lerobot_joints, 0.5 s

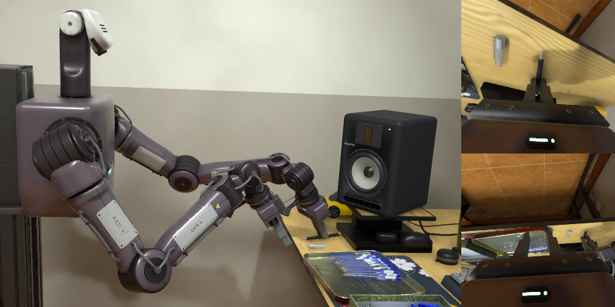R joints 30 3 -40 99 10 -93 29, 588 -1 71, 56 2 -83, -3 100 0, 34. L joints 53 10 -25 53 -40 -74 75, 742 187 16, 44 16 -88, -34 94 0, 9. Torso joints 586. Camera 312 -1287 570, 9 97 -21, 100 -9 4
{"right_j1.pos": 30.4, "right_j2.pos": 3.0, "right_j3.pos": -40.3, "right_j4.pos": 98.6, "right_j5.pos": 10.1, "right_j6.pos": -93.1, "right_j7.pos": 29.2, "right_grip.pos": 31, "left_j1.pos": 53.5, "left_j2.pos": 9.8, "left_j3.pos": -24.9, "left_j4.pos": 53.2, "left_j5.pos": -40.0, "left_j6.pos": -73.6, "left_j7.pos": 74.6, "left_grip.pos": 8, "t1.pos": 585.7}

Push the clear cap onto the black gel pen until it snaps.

{"right_j1.pos": 29.6, "right_j2.pos": 2.3, "right_j3.pos": -36.8, "right_j4.pos": 98.7, "right_j5.pos": -3.8, "right_j6.pos": -93.1, "right_j7.pos": 39.5, "right_grip.pos": 31, "left_j1.pos": 53.7, "left_j2.pos": 10.3, "left_j3.pos": -24.3, "left_j4.pos": 54.3, "left_j5.pos": -43.3, "left_j6.pos": -73.7, "left_j7.pos": 77.6, "left_grip.pos": 0, "t1.pos": 585.7}
